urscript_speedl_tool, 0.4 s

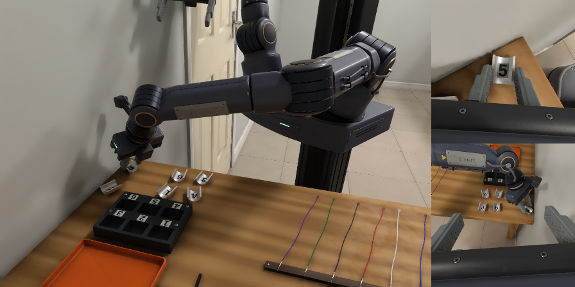R -79 95 861, -14 66 -73, -99 -7 12, 110. L -212 426 714, -35 84 41, 76 0 65, 31. Camera 455, 1 46 89, 100 -1 0

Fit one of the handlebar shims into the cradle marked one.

speedl(in_tool([0.000, 0.000, 0.000, 0.00, 0.00, 0.00]), a=5) # right
rq_move(0) # right
speedl(in_tool([0.011, -0.001, -0.025, 0.00, 0.00, 0.00]), a=5) # left
rq_move(207) # left
